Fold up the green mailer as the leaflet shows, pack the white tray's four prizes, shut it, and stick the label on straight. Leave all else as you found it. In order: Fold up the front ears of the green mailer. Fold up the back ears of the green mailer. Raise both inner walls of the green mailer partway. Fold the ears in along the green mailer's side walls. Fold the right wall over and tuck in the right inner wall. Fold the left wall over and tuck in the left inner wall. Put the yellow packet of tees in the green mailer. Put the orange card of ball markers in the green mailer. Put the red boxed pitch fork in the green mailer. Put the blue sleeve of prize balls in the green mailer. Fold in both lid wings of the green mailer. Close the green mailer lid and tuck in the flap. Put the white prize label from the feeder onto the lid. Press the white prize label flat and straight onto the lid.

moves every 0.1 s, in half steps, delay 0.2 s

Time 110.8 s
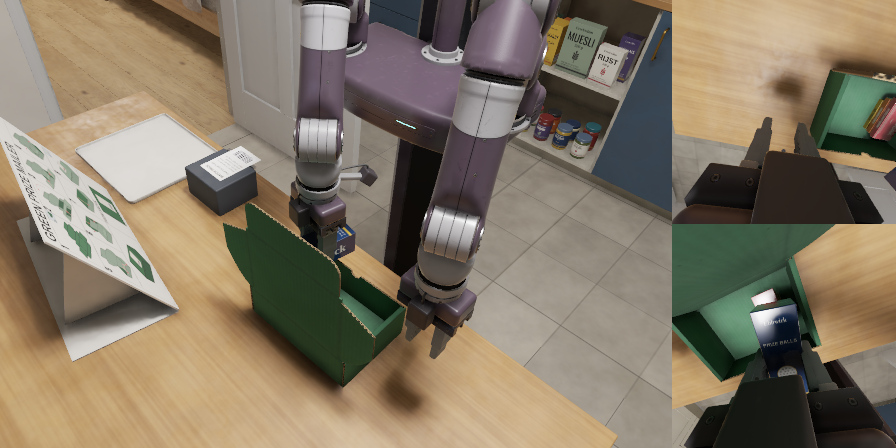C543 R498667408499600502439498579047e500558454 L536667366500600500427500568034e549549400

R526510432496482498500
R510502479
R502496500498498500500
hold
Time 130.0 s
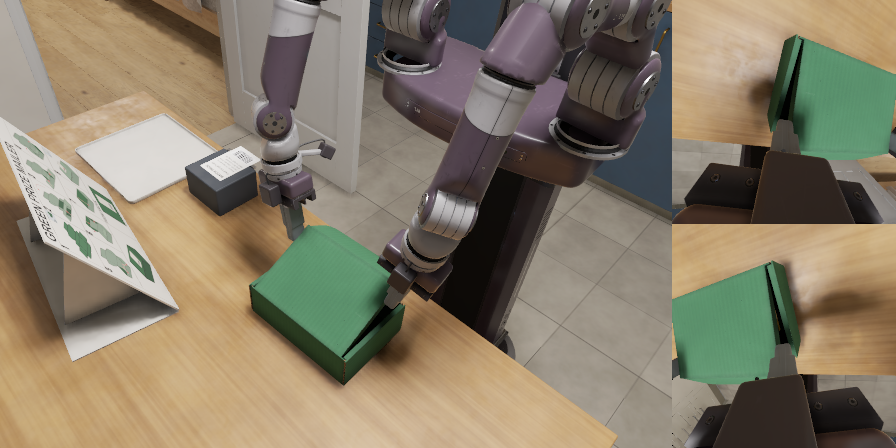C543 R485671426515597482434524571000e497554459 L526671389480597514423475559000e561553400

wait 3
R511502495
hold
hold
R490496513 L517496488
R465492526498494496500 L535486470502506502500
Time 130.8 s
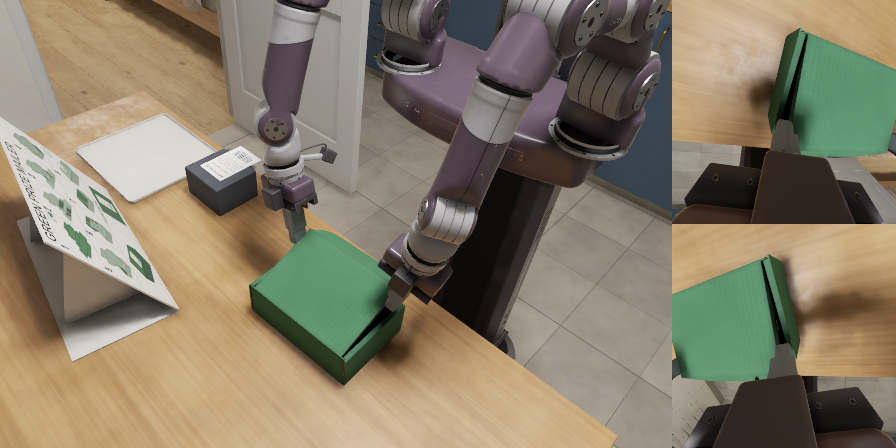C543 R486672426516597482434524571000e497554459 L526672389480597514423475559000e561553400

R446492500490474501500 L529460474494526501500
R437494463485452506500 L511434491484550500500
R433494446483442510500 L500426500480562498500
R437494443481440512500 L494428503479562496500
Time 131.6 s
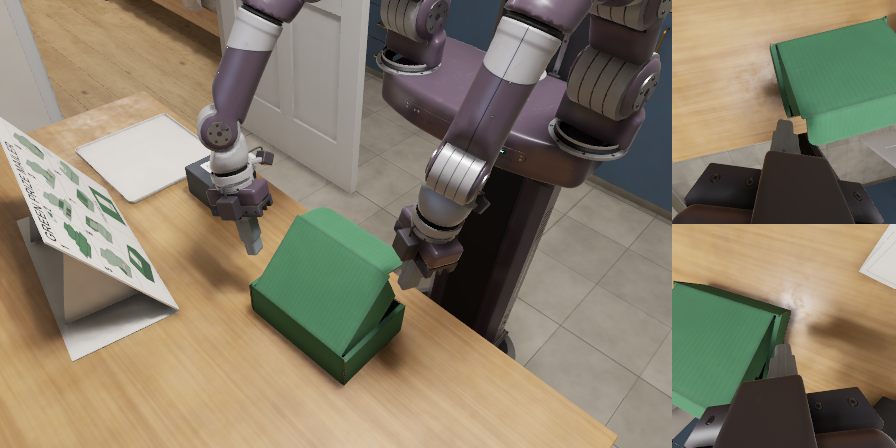C543 R465671413521595476405525517000e487566457 L528652386487599506471491595000e568537409

R521520423479440511500 L448474538480560498500
R540524433479440513500 L445482543482562498510
R553528441479442513500 L447492543482560498509
R564532448479442511500 L449500544482558500534
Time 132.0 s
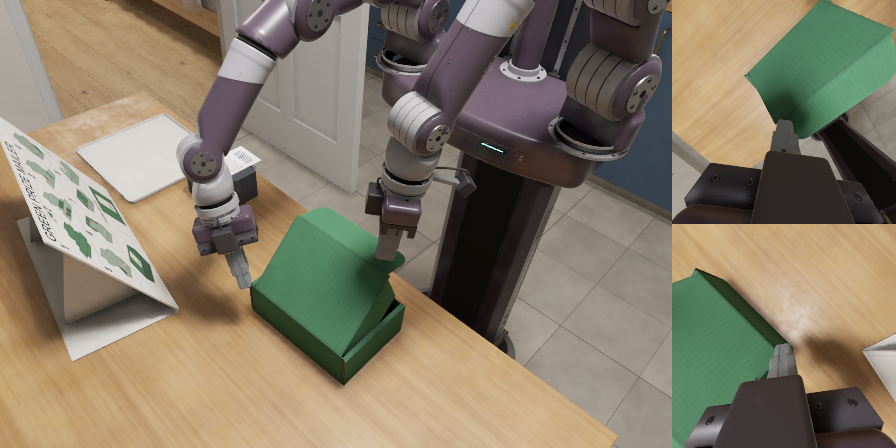C543 R466674396525593474406517470000e489577449 L517645394490599495517506598000e564535418

R566536462481444510500 L449508544482558500500
R561538474483452510500 L451514542484554500540
R539526487489472505500 L471536528490534499540
L491560511496512500520
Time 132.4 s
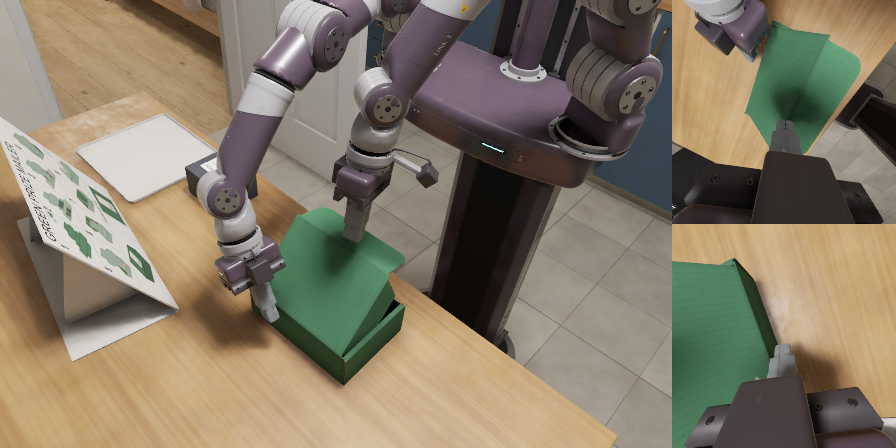C543 R479682386529592473427503432000e494585444 L505646403488598486558519579030e557538426

L500576500
R502498502500500500500 L500578496
L499568494
L499556494
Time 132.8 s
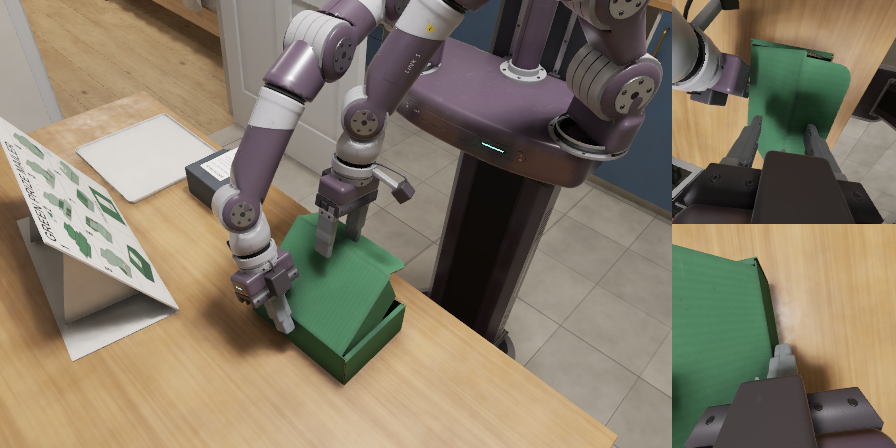C543 R482684385530591472432500427000e495586443 L503659406487598485566520572061e550548425

L500542496
L500532498
L502526500
L502520502
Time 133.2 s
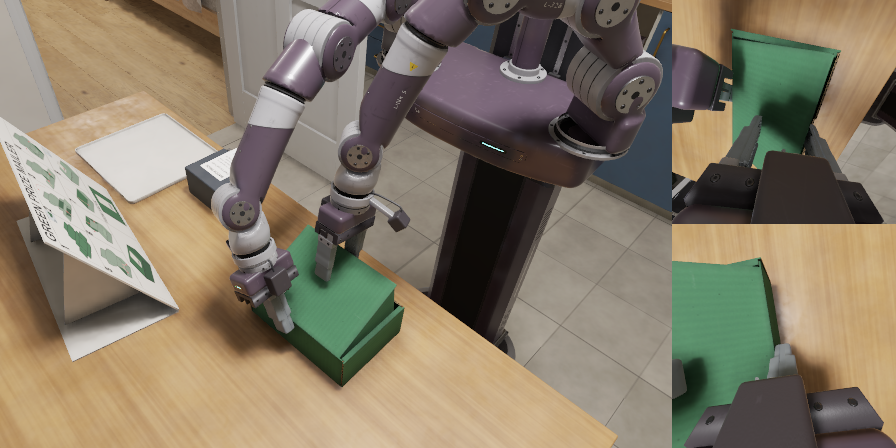C543 R482684385530591472432500426000e495585443 L503670406487598485566520572061e546556424

L502510502
hold
hold
hold
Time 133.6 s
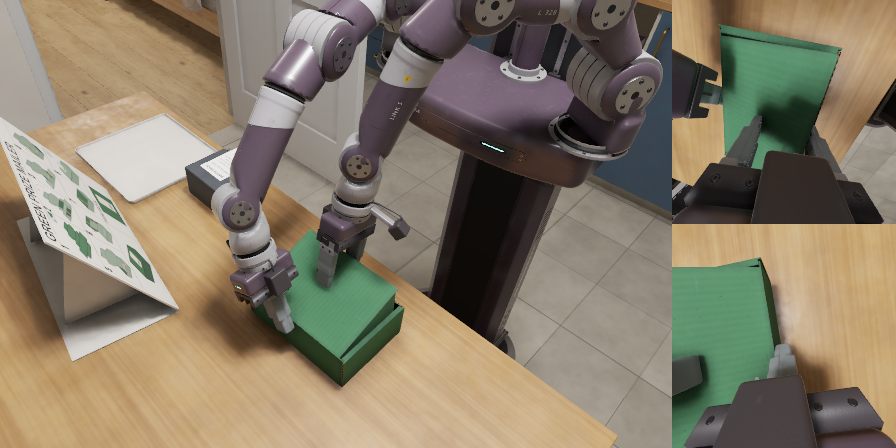C543 R482684385530591472432500426000e495585443 L503674406486598484566521572061e545558424

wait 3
L516506514
L527512527500498502533
L525520523502498500500
L516524512
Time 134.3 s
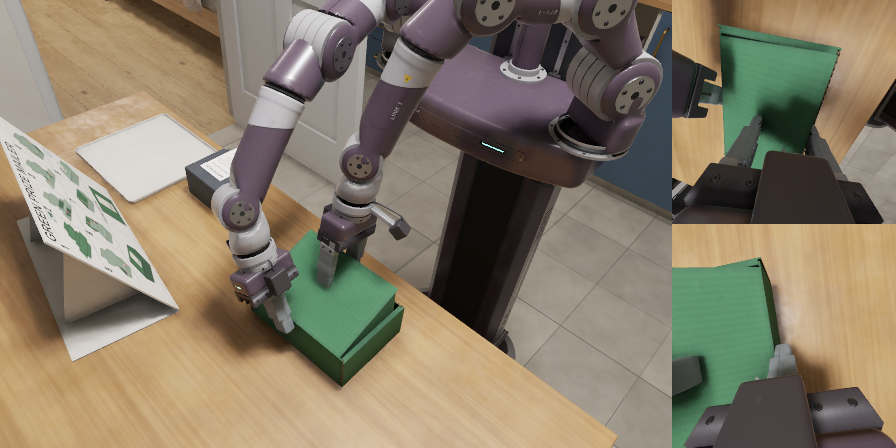C543 R482684385530591472432500426000e495585443 L505675408486598484566521572061e547558426

L509526505
L506526503
L506522503
L504518502
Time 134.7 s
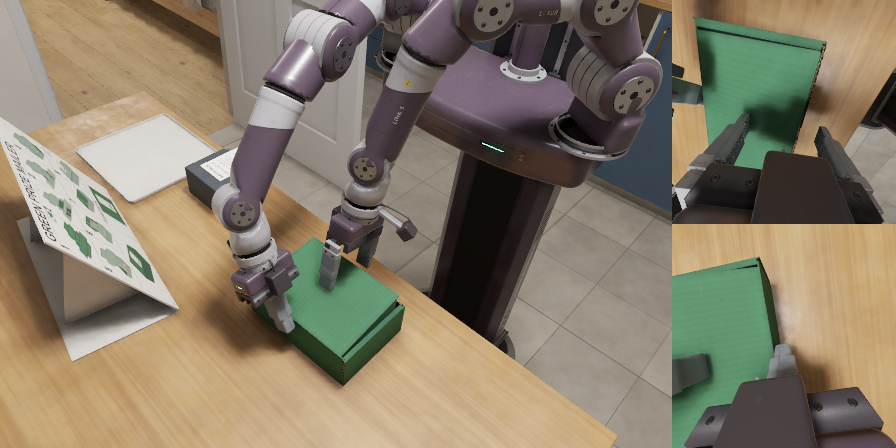C543 R482684385530591472432500426000e495585443 L507680410486598485565521573094e546562426

hold
hold
hold
hold
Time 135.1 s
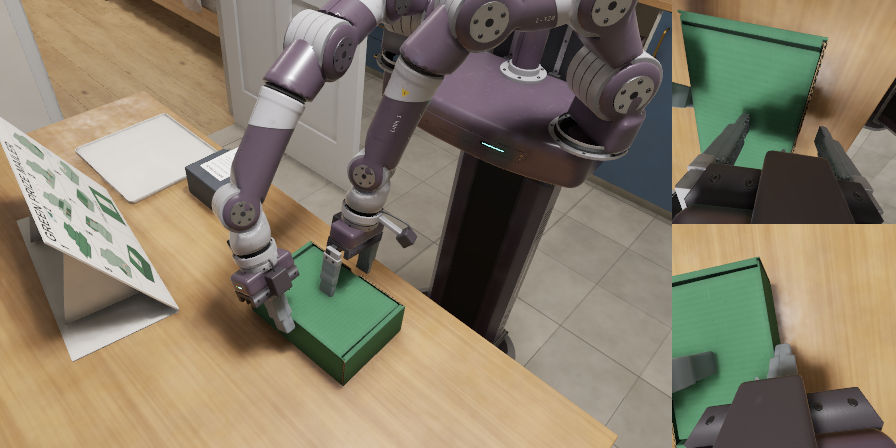C543 R482684385530591472432500426000e495586443 L507682410485598484565521573094e546564426

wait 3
R500454500 L504462502
R499412508502500502510 L504426500502496498491
R494418551512504515507 L507436487504476500500
R488452598523508527500 L511470474506454499491
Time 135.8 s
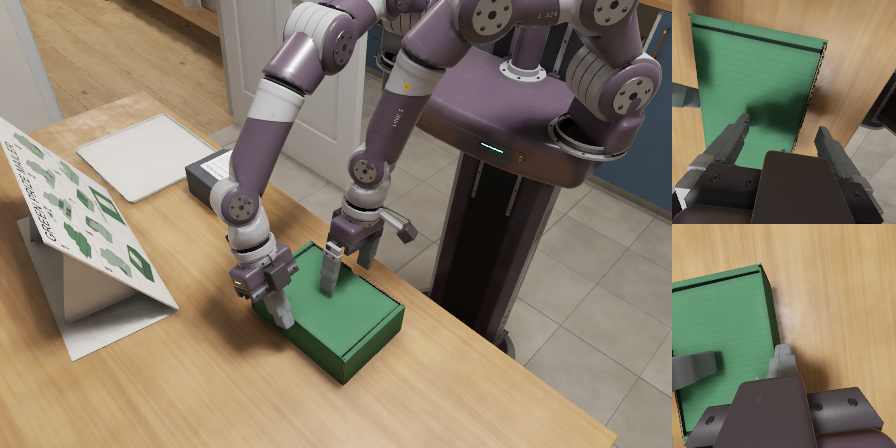C543 R482675386530592473432500426009e496577445 L507675410486598485564521574085e548557427

R482468619530514533505 L508486467508442501500
R480472619530520533507 L506490467510440501491
R482482615520524530500 L508490465508440499500
R482492615507528527503 L508490465508440499491
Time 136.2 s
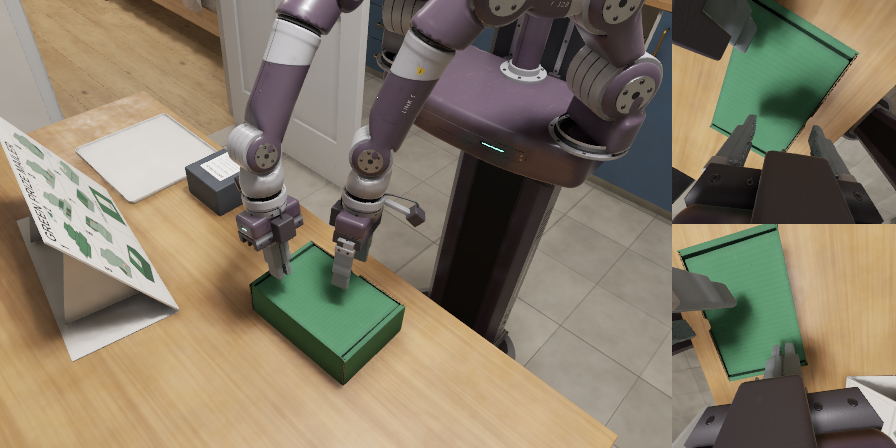C543 R478667409507599488425497434011e501558452 L509670404491599486531516594067e549554422

R483498613493528523500 L508490469508442501500
R483498613483526522503 L508490469508442501491
R484500615479528525500 L508490467508442501500
R484500617477530527504e492484563 L508490467508442501490e504502483
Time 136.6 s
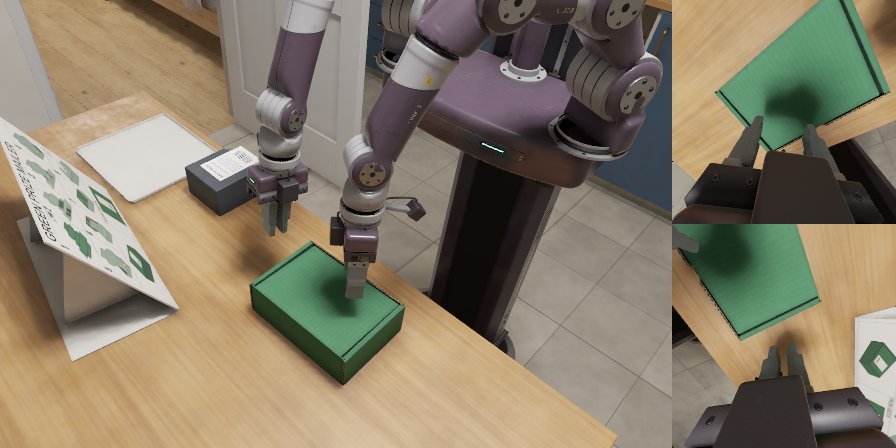C543 R474667433487598485415481451017e503548465 L510669396497600491487509599049e549554417

R480500619477532527500 L510492467508442499500e507506473
R478500619481536528503 L510490467508442499491e507502471
R480500617484538532500 L508490465508442501500e505502471
R480500617486538534500 L506490469506446501500
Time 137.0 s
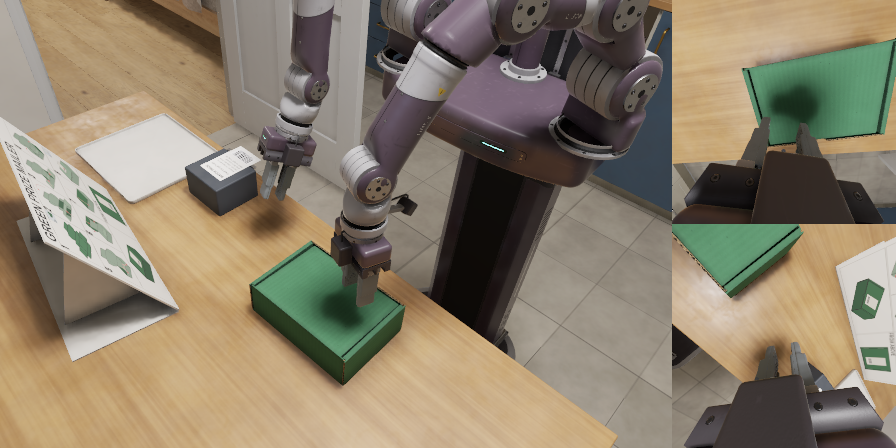C543 R470667458464589474412458477024e501547479 L512667389500600497445503584030e551555411

R480500617486530538500 L506494481504466500500
R481500613489518542500
R484500603491500543500
R487500592493484543503
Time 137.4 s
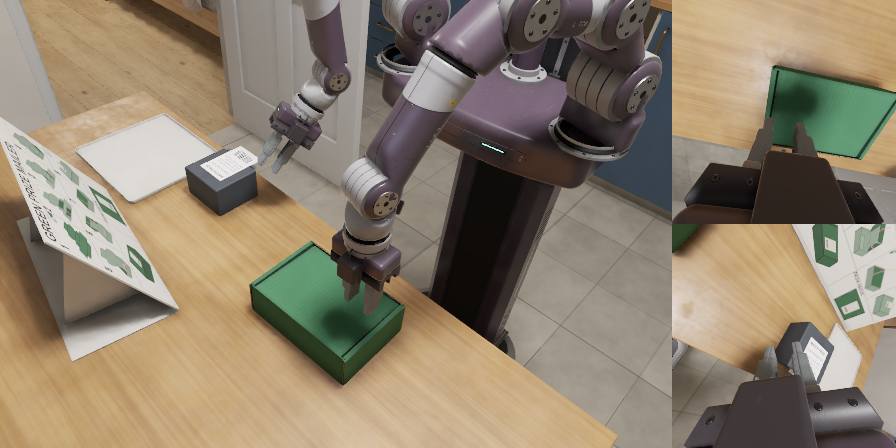C543 R465667482437573475424435500024e496556496 L513666384500600500425500566030e552555407

R488498582493472541500
R487496578495466541500
R490496572497464539500
R492496567500460534500
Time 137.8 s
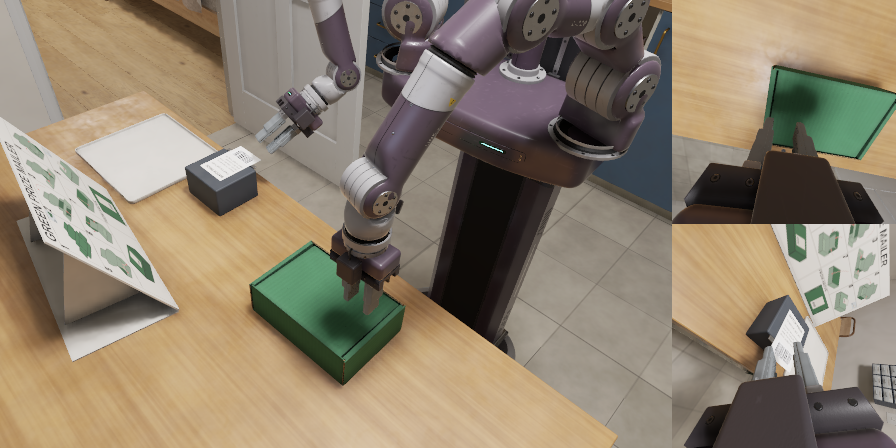C543 R462668501424550459449415492027e499571531 L512666385500600500425500567030e552555407

R493498561502456530500 L504500498
R495500555501458528500
R498500534500474516500
R501500512501490506500
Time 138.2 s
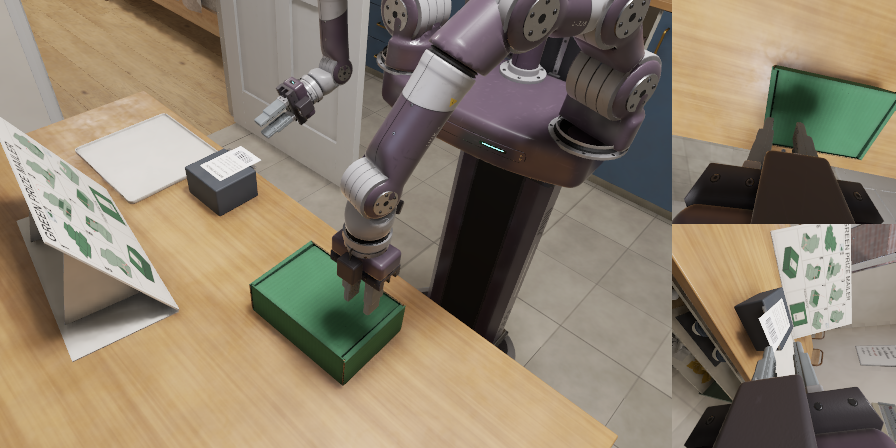C543 R460668515430532436475405480027e504580548 L513666385500600500426500567030e552555407

hold
hold
hold
hold
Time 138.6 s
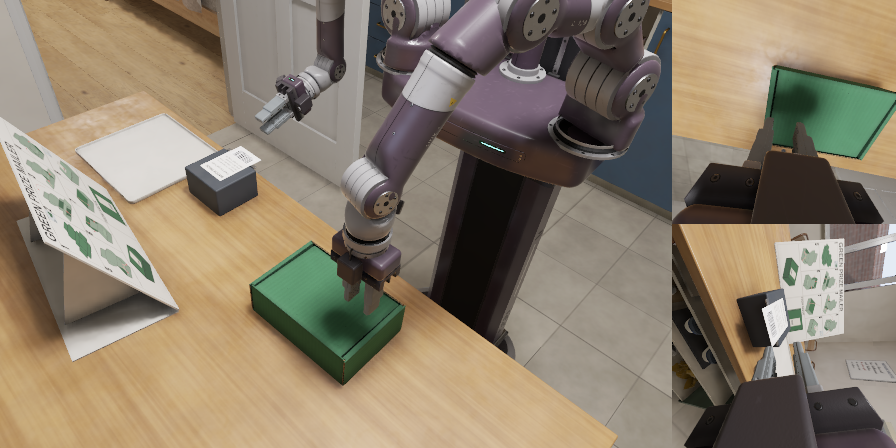C543 R460668516433531433478405478027e504582550 L513666384500600500426500567030e552555407

hold
hold
hold
hold
hold
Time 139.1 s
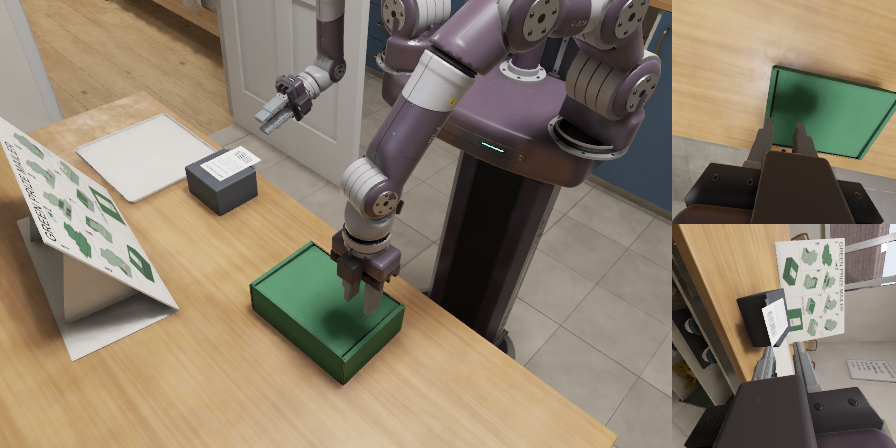C543 R460668516432531433478405478027e504582550 L513666385500600500426500567030e552555407

R504496500
L504500498
hold
hold
L502498500
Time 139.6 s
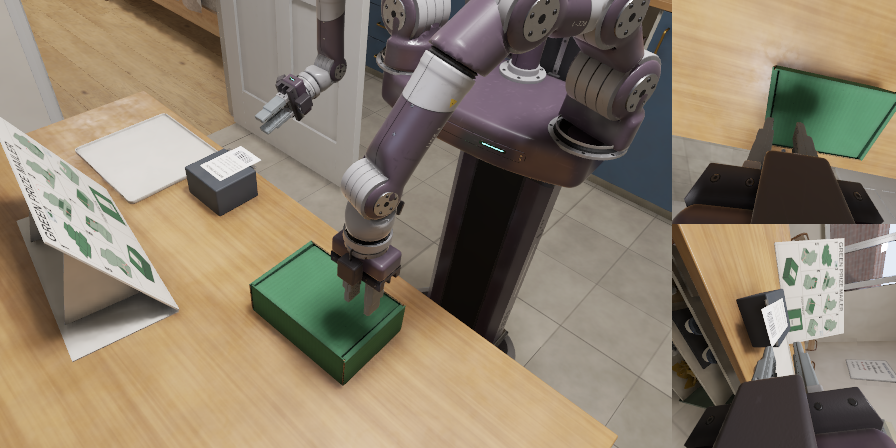C543 R460668516432531433478405478027e504582550 L513666384500600500426500567030e552555407

R502502498
R500520484491500509500
R500540468482498518500
R489542457482500518500
R476532454489500511500
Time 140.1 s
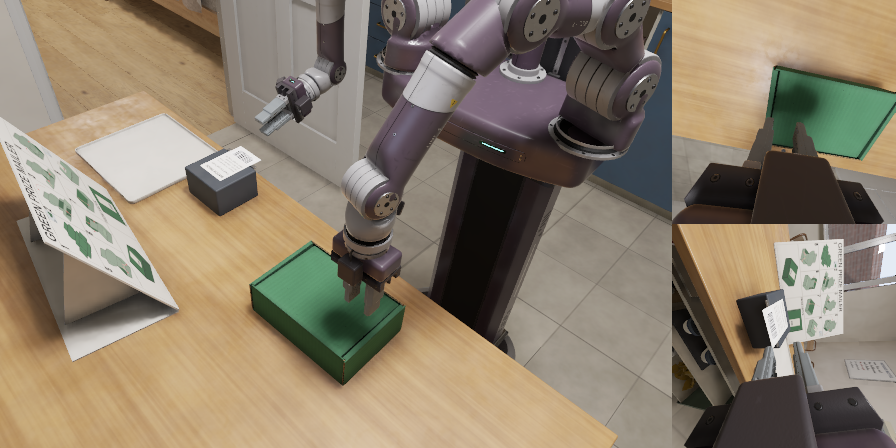C543 R460671514432525431483403483027e503591550 L513666384500600500426500567030e552555407

R475520459495500505500
R480508470498502502500
R488502483
R495500493
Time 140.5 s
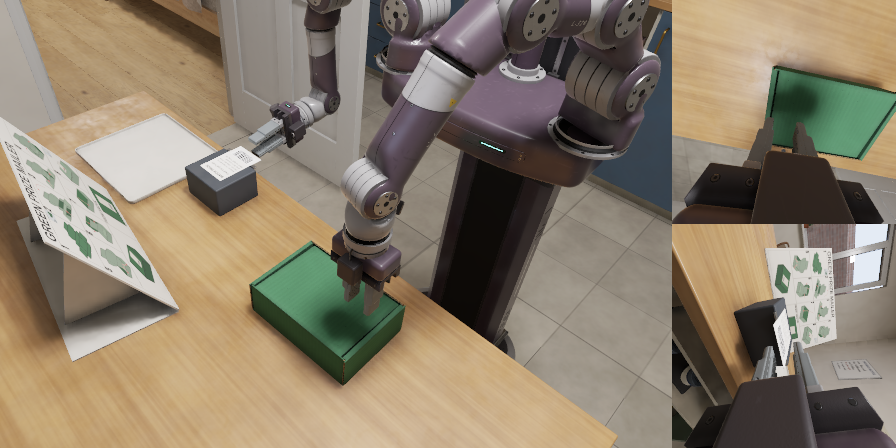C543 R454677505431514429490401490027e497601544 L513666384500600500426500567030e552555407

hold
hold
R502498500500500500473
hold
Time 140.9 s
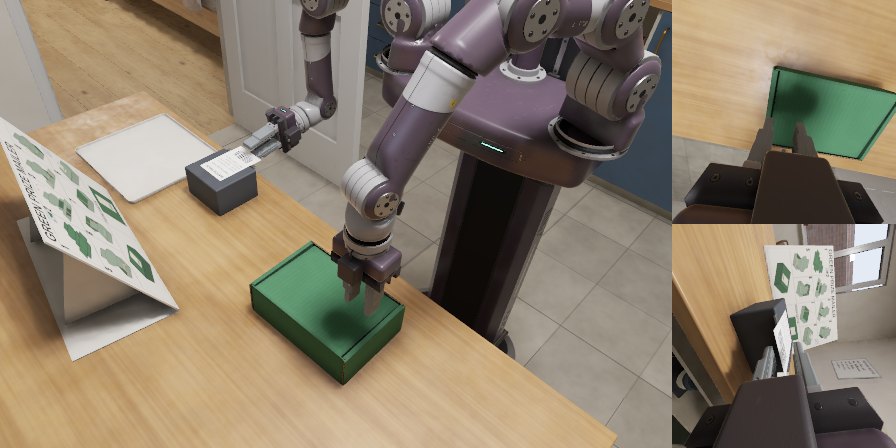C543 R453678504430514430490401490027e496601543 L513666384500600500426500567030e552555407

hold
hold
hold
hold
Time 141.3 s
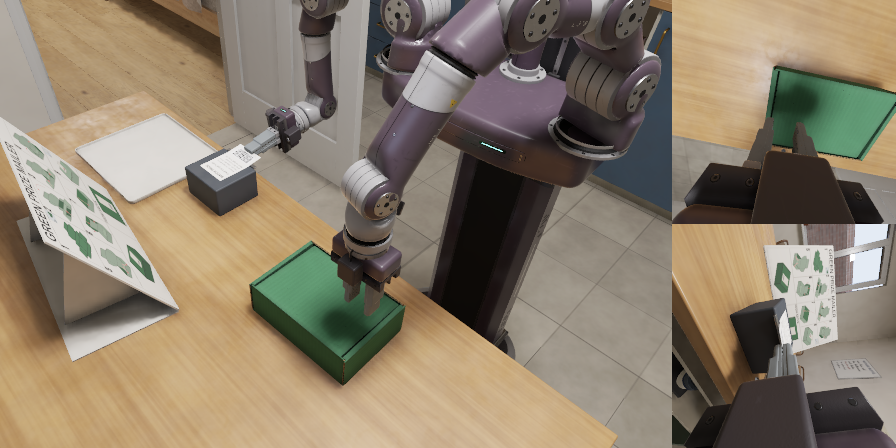C543 R453678504430514430490401490000e496601543 L513666384500600500426500567030e552555407

R502478500
R504452498
R503420492
R503404477
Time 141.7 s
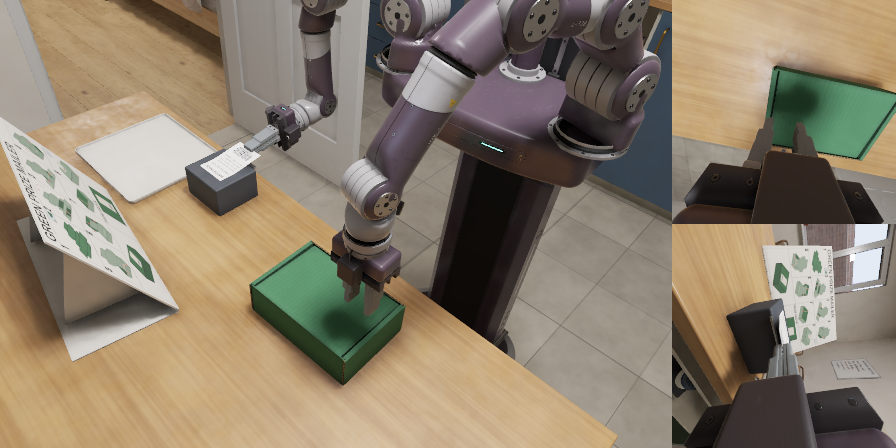C543 R453673503430514430490401490000e496596543 L513666384500600500426500567030e552555407

R501426437
R496460400498496502500
R494480380
R500488379500496500500
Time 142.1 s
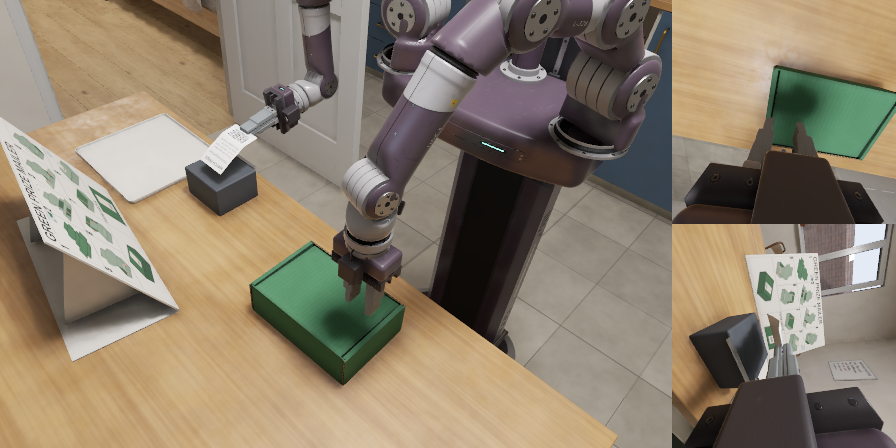C543 R452659491430514430490401490000e493582533 L513666384500600500426500567030e552555407

R520492385
R543496388
R562502398e491518378
R575508404e504526367
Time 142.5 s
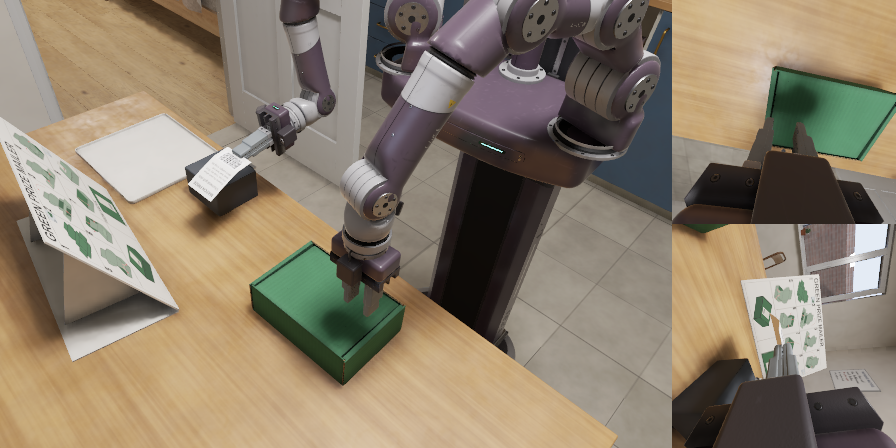C543 R455657465432515429490401490000e487581508 L513666384500600500426500567030e552555407

R579510406e534528347
R579510406e569524337
R580508408
R582508410500500502500
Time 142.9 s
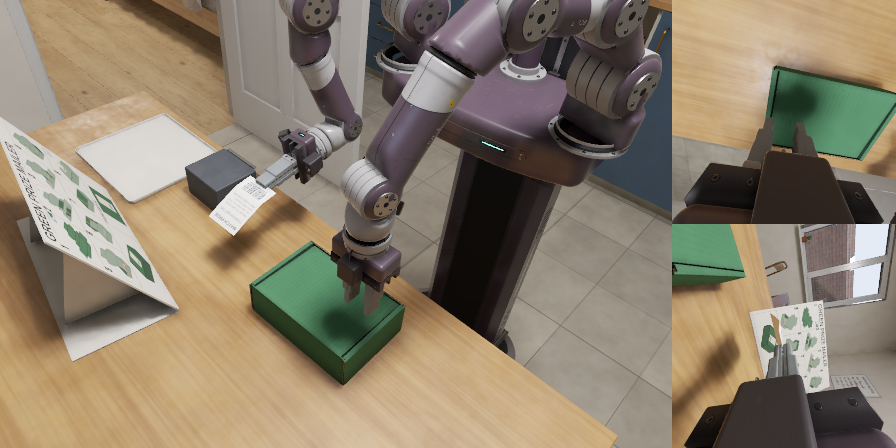C543 R470659444432515428490401490000e494586476 L513666384500600500426500567030e551555407

R582506408
R580508408
R578508408
R574514413
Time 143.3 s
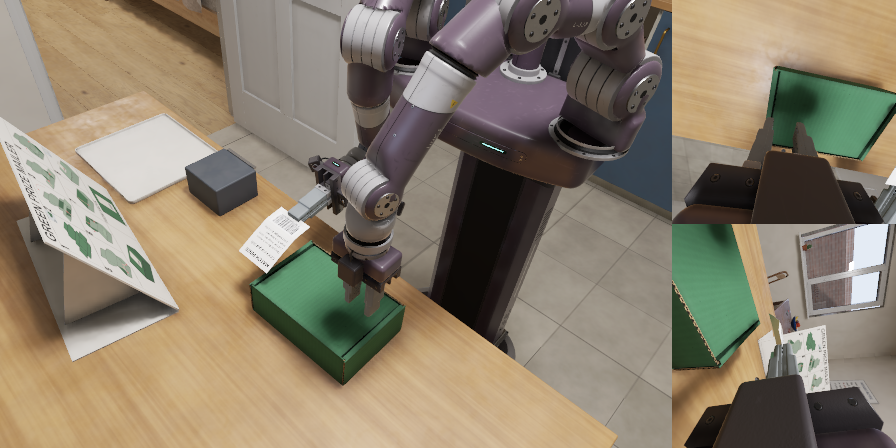C543 R487662424432514428491401490000e523587451 L513666384500600500426500567030e552555407

R567540438
R554562467
R531552490
R512532501
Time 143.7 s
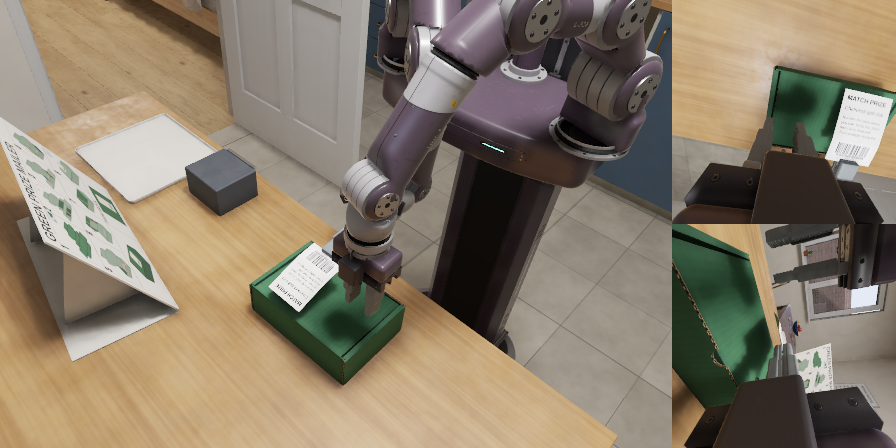C543 R502670410431514429490401490000e542594446 L513666384500600500426500567030e552555407

R505520505
R503514506
hold
hold
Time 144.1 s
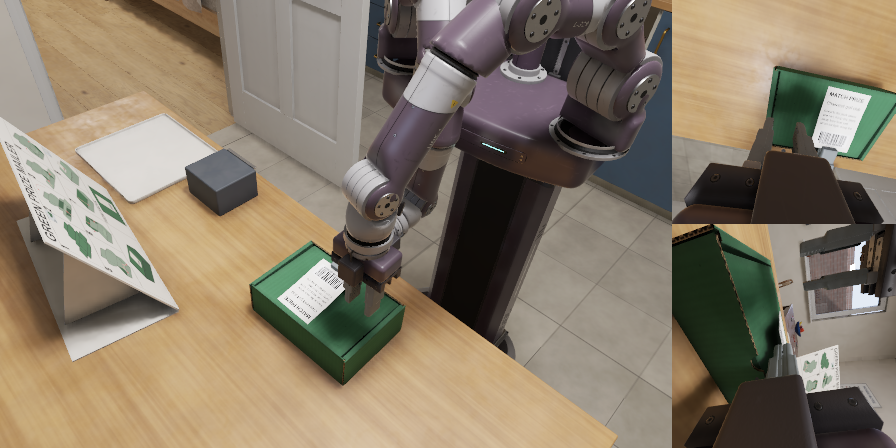C543 R503675410432514428490401490000e544599446 L513666384500600500426500567030e552555407

hold
R500500502
hold
hold
hold
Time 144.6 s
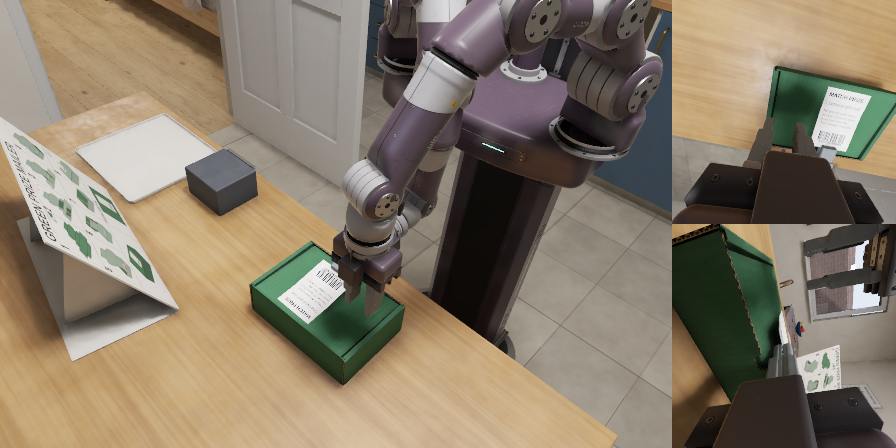C543 R503676410432514428490401490000e544600446 L513666384500600500426500567030e552555407

hold
hold
R500498502
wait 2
R501498508 L473506511
R503498512 L446514521
R502498514500498500500 L435518526500502500500
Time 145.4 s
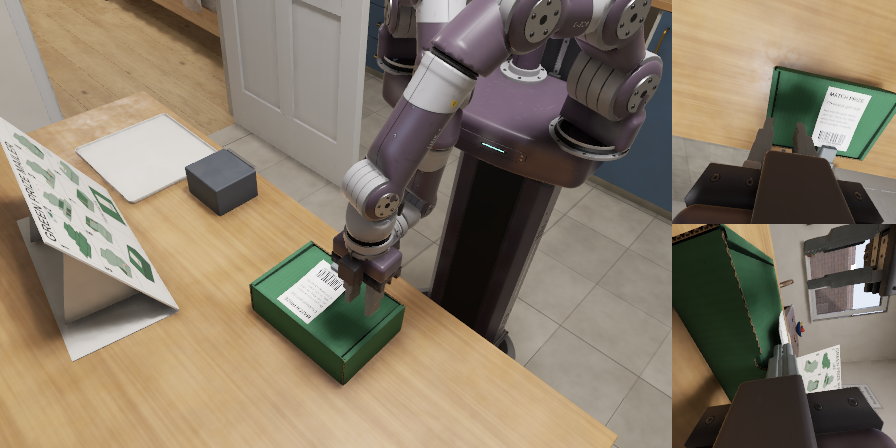C543 R503676410432514428490401490000e544600446 L511666385500600500426500567030e550556407

R501498512 L435520528500502502505
R503498508 L437520532
L442520535500500502503
L451528532
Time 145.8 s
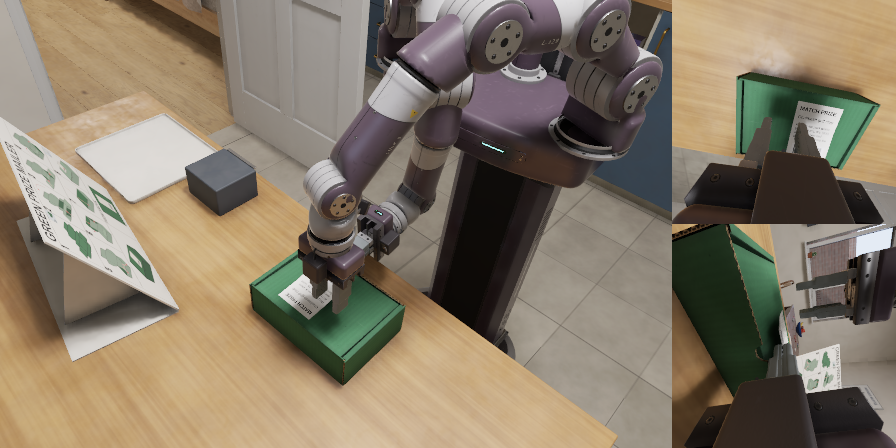C543 R504676412432514428490401490000e545600446 L497671390500600500426500567035e542565411

L463536527
L480532515
L493522507
L500514502
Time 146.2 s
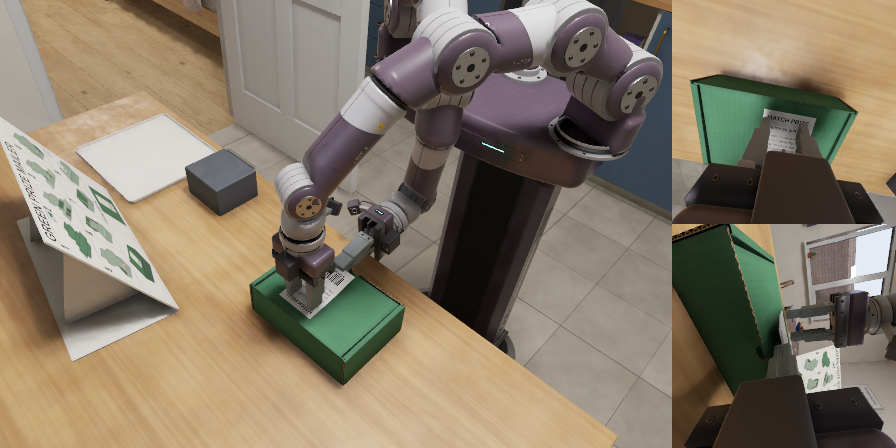C543 R504676413432514428490401490000e545600446 L489678396501600500426500567038e537575414

L502512502
hold
R502498502
R502494502
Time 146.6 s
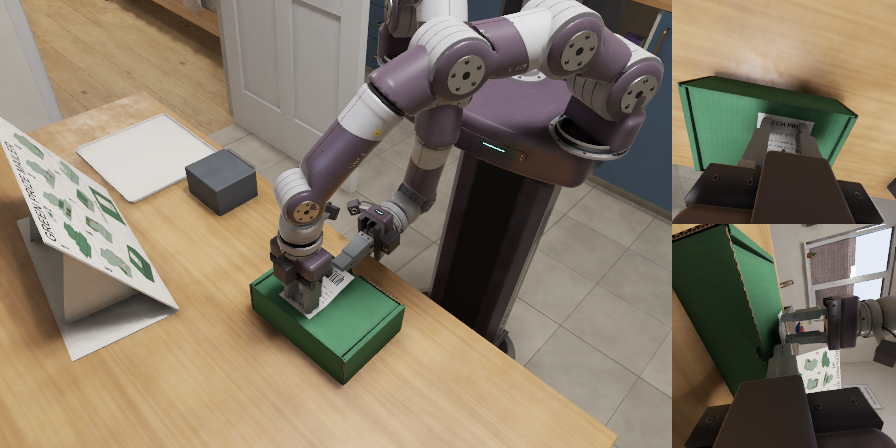C543 R504676412432514428490401490000e544600446 L488679396499600500426500568038e537576414

R502490502500500500516
hold
R502496504
hold
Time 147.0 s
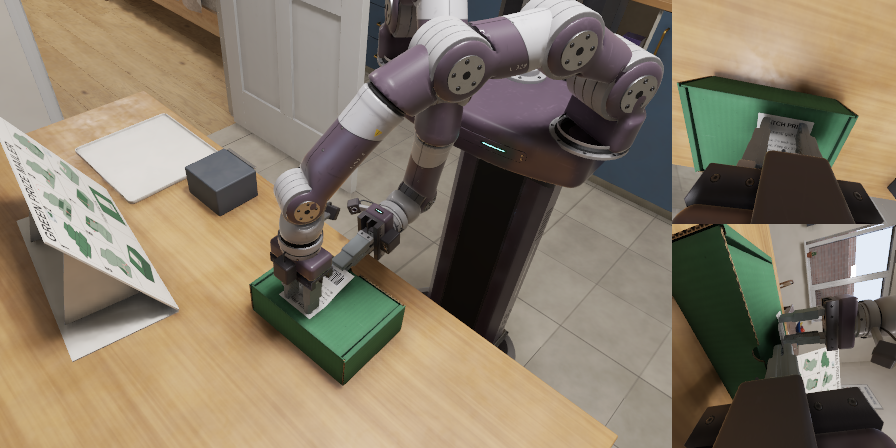C543 R504675412432514428490401490016e544598446 L488679396499600500426500568038e537576414

R500498502500498500500
R505498509500486500500
R513500521500474500500
R514500529500468500500
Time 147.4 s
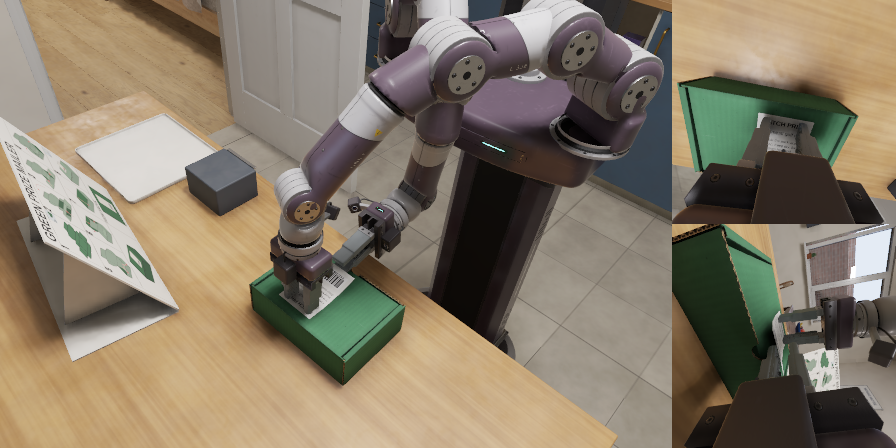C543 R504674413435514425491401489016e543599447 L488679396499600500426500568038e537576414

R512498531500468500500 L504508502
R501484526498476498500 L504494503
R487474522498486498500 L509480509
R466474534500492500500 L527480527
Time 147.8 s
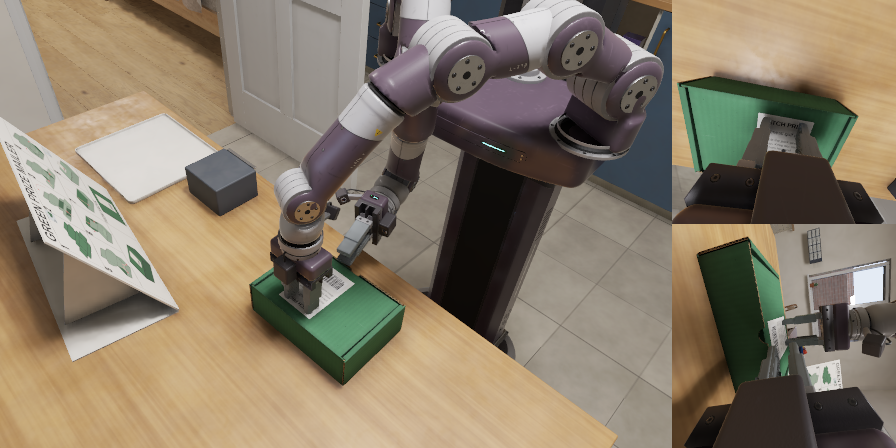C543 R506673419452515413492401487016e532600450 L488679396500600500426500568038e537575414

R450478552 L546496545
R439482562498496500500 L535516536
R437482562 L514526516
R437482560498496500500 L502518504
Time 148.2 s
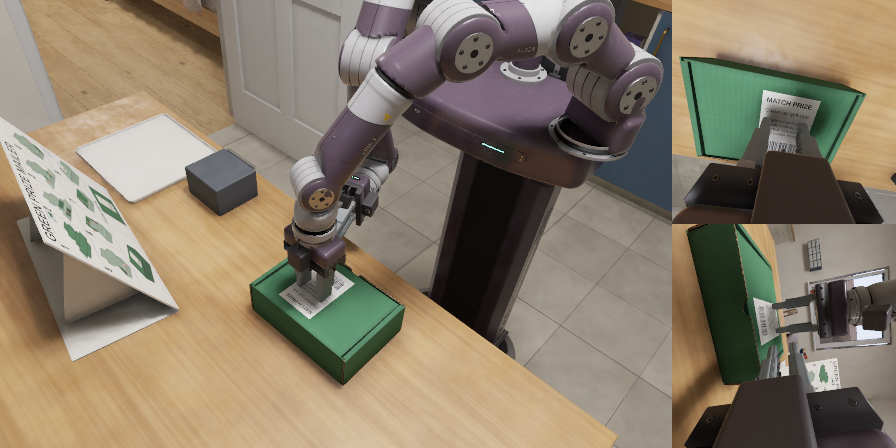C543 R496669429456515412493401487016e507597461 L495678402499600500426499568038e539569417

R437484560498496500518 L502508502
R438486558498496500500 L504492503
R440486556500498500527 L509478507
R442488555500498502500 L527480527
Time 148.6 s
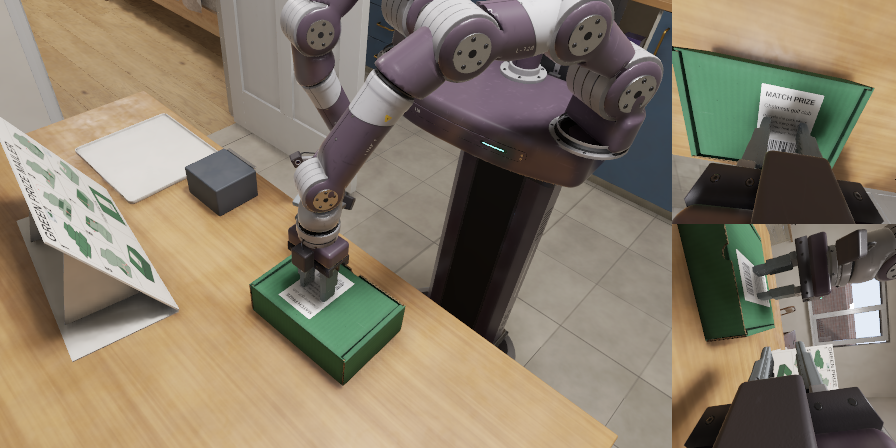C543 R482666442457514411493401488034e487593489 L495679403500600500426500568038e539570417

R448490553 L546496545
R470492534 L534516534
R489496511 L516528512
L506522499
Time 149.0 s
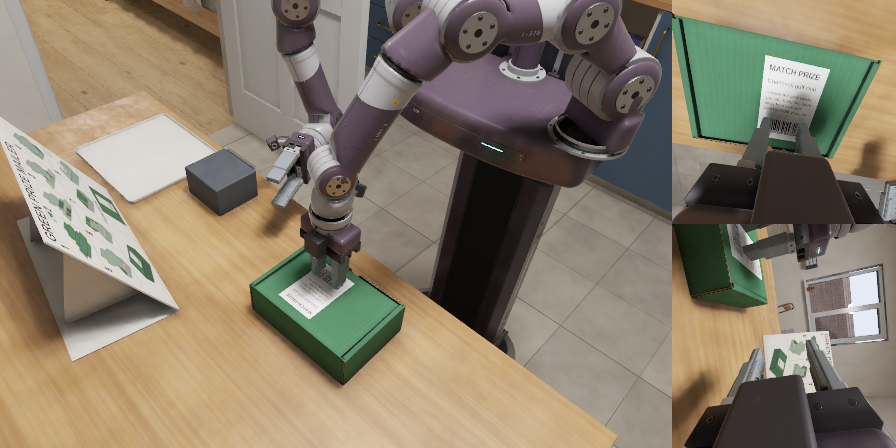C543 R472664453458514410494401488060e483589505 L501678410499600500426500568038e541565421

L503504496
L505472491
L512438480500500500507
L525430461
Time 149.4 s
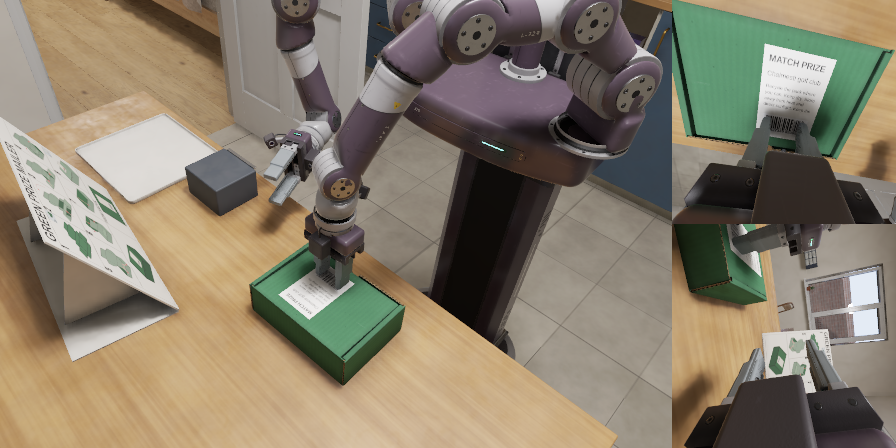C543 R471664452458514410494401487060e483589505 L501678409500600500426500568038e541564421

L543444442500500500505
L552454431500500498500
L551458425500500498505
L551460425
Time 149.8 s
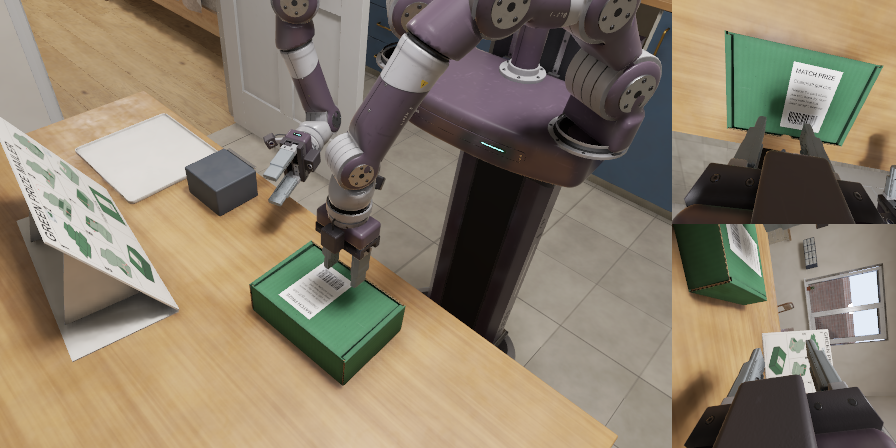C543 R471664452458514410494401487060e483589505 L509665398499600500426499568049e549553415

L551458425500500498505
L552458427
L550462432
L533476458
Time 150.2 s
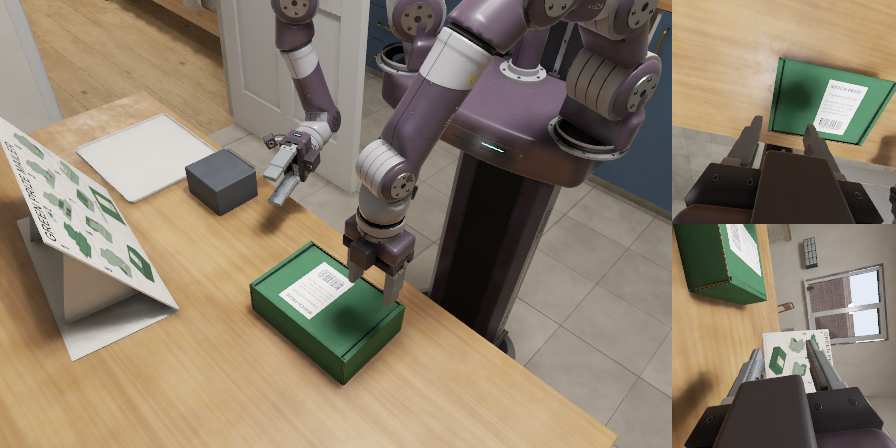C543 R471664452458514410494401487060e483589505 L519657382500600501426499568059e558547407

L512490484
hold
hold
hold
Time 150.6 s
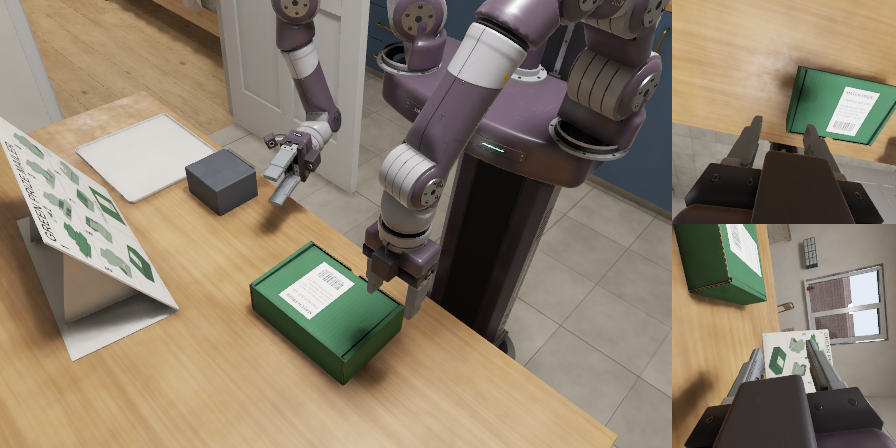C543 R471664452458514410494401487060e483589505 L523654377500600500426500568059e561545405

hold
hold
hold
hold
R504498500
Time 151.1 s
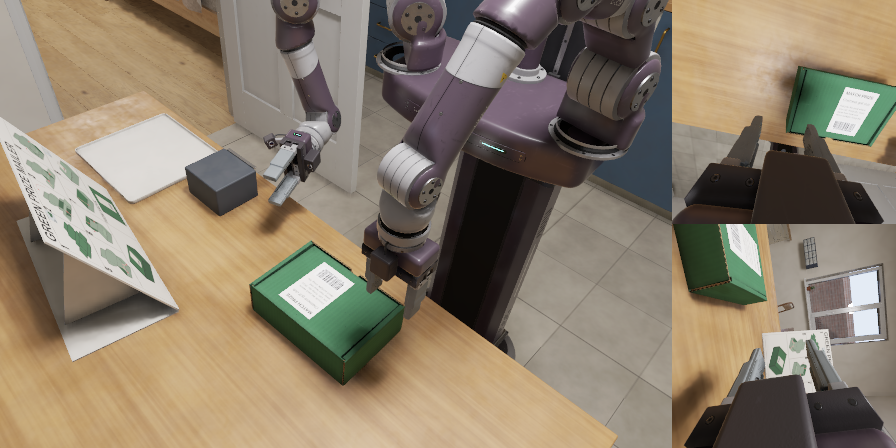C543 R471664452458514410494401487060e483589505 L523654377500600500426500568059e561545405

hold
hold
hold
hold
hold
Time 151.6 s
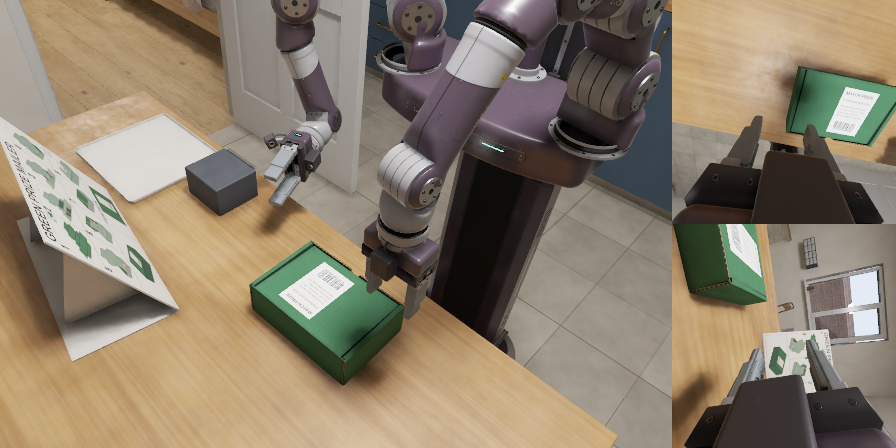C543 R472664452458514410494401487060e483589505 L523654377500600500426500568059e561545405

hold
hold
hold
hold
